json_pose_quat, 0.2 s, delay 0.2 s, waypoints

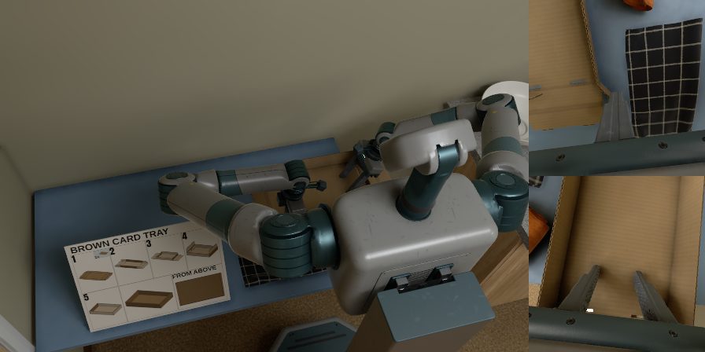R 548 -155 18, 0 38 -92, 100 1 0, 60. L 417 101 74, 1 0 -100, -100 -1 -1, 0. Base. Camera -386 438 1550, 55 -17 -82, -24 -97 4
{"right": {"position": [0.548, -0.155, 0.018], "rotation": [0.138, -0.691, -0.696, -0.137], "gripper": 0.060}, "left": {"position": [0.417, 0.101, 0.074], "rotation": [0.005, -0.711, 0.704, -0.003], "gripper": 0.000}, "base": [0.000, 0.000, 0.000]}

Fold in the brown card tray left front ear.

{"right": {"position": [0.547, -0.156, 0.012], "rotation": [0.137, -0.692, -0.696, -0.136]}, "left": {"position": [0.397, 0.096, 0.070], "rotation": [0.003, -0.710, 0.704, -0.001]}}
